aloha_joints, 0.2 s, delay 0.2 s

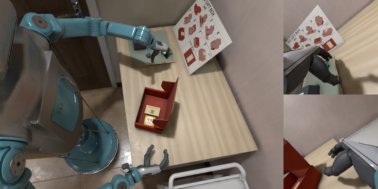R joints 5 39 -27 98 -32 -1 148, 505 -192 893, 44 87 -25, 89 -45 0, 48, tips 15 15 125, 22 78 126, 4 79 126. L joints 48 42 -42 94 29 -78 50, 577 311 935, 0 -1 -100, -96 -29 0, 73, tips 15 -3 125, 21 -90 126, 4 -91 125. Torso joints 347. Base. Camera 413 -300 1704, 5 45 -89, 100 -9 1
[0.841, 0.738, -0.734, 1.641, 0.509, -1.358, 0.880, 0.76, 0.015, -0.003, 0.125, 0.021, -0.090, 0.126, 0.004, -0.091, 0.125, 0.083, 0.679, -0.469, 1.703, -0.564, -0.013, 2.584, 0.50, 0.015, 0.015, 0.125, 0.022, 0.078, 0.126, 0.004, 0.079, 0.126, 0.347, 0.000, 0.000, 0.000]

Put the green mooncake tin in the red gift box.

[0.968, 0.703, -0.723, 1.263, 0.516, -1.242, 0.812, 0.76, 0.015, -0.002, 0.125, 0.021, -0.090, 0.126, 0.004, -0.091, 0.125, 0.084, 0.680, -0.470, 1.702, -0.563, -0.013, 2.585, 0.50, 0.015, 0.015, 0.124, 0.021, 0.079, 0.126, 0.004, 0.078, 0.126, 0.346, 0.000, 0.000, 0.000]
